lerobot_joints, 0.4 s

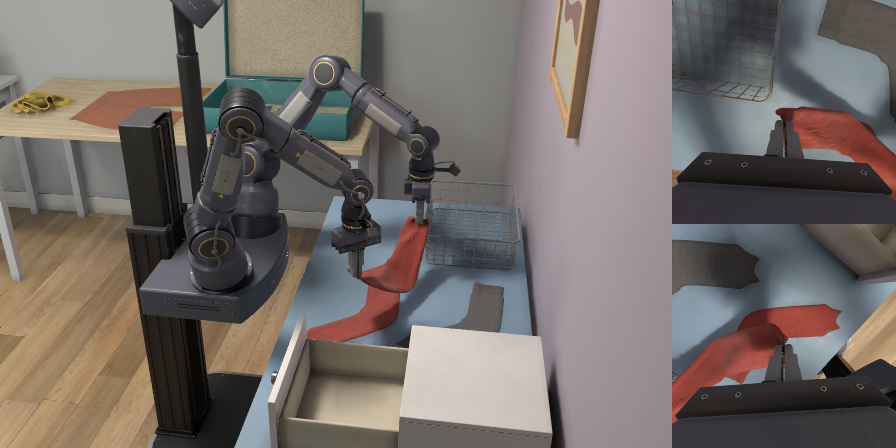R joints -26 23 -15 111 -18 52 75, 407 -158 946, 0 0 -100, -78 -62 0, 2. L joints -15 41 -4 81 -19 64 25, 536 135 947, 0 0 -100, 8 -100 0, 3. Torso joints 500. Base. Camera 649 -1666 1892, -17 87 -47, 98 18 -1
{"right_j1.pos": -25.6, "right_j2.pos": 23.2, "right_j3.pos": -15.0, "right_j4.pos": 111.2, "right_j5.pos": -17.6, "right_j6.pos": 51.9, "right_j7.pos": 74.6, "right_grip.pos": 2, "left_j1.pos": -15.1, "left_j2.pos": 40.8, "left_j3.pos": -4.4, "left_j4.pos": 81.2, "left_j5.pos": -18.5, "left_j6.pos": 63.6, "left_j7.pos": 25.3, "left_grip.pos": 2, "t1.pos": 499.7, "forward.pos": 0.0, "left.pos": 0.0, "turn_left.pos": 0.0}

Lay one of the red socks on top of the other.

{"right_j1.pos": -13.5, "right_j2.pos": 22.8, "right_j3.pos": -17.8, "right_j4.pos": 105.0, "right_j5.pos": -16.6, "right_j6.pos": 53.4, "right_j7.pos": 59.1, "right_grip.pos": 0, "left_j1.pos": -22.4, "left_j2.pos": 52.1, "left_j3.pos": -3.2, "left_j4.pos": 66.8, "left_j5.pos": -17.5, "left_j6.pos": 68.9, "left_j7.pos": 31.6, "left_grip.pos": 0, "t1.pos": 499.7, "forward.pos": -0.2, "left.pos": -0.1, "turn_left.pos": 0.0}
